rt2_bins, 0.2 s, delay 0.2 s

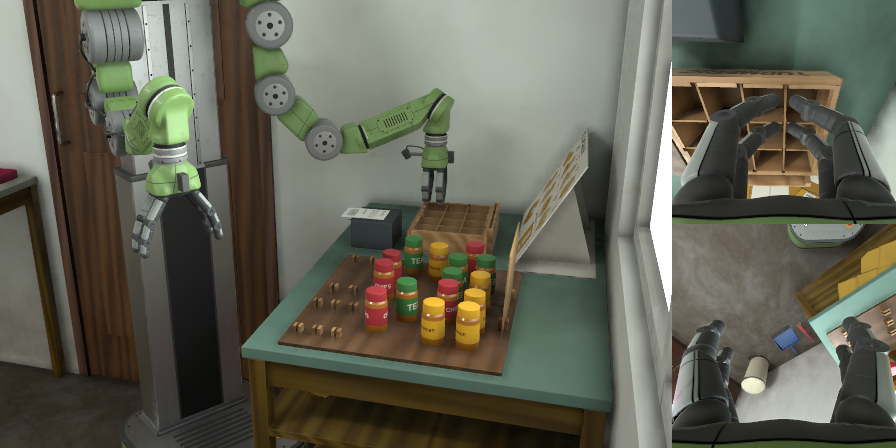R 462 -260 1022, 0 0 -100, 0 100 0, 126, tips 18 -74 147, 18 74 147, -18 74 147, -18 -74 147. L 297 563 889, 0 -1 -100, -60 80 -1, 11, tips 18 13 145, 18 -14 146, -18 -12 146, -18 12 146. Base. Camera 1670 -800 1502, -75 57 -33, 60 80 -2

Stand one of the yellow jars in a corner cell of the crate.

0 128 128 128 128 128 128 0 128 128 128 128 128 128 128 128 128 128 128 128 148 110 153 128 128 112 177 128 130 128 128 126 128 128 125 128 128 131 128 128 128 128
